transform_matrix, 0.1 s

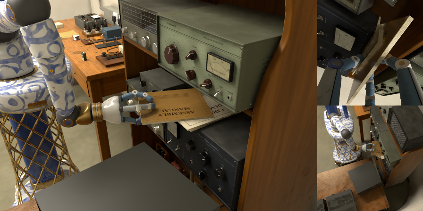R 449 346 160, 33 94 0, 0 0 100, 32, tips 0 -24 146, 20 12 146, -21 12 147. Camera 1143 2 608, -76 41 -50, 49 87 -3
matrix: -0.944 0.005 0.331 0.449 0.331 0.000 0.944 0.346 0.005 1.000 -0.002 0.160; gripper: 0.032; thumb: 0.000 -0.024 0.146; index: 0.020 0.012 0.146; middle: -0.021 0.012 0.147

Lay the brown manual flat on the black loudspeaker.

matrix: -0.941 0.005 0.338 0.446 0.338 0.000 0.941 0.348 0.005 1.000 -0.002 0.159; middle: -0.021 0.012 0.146
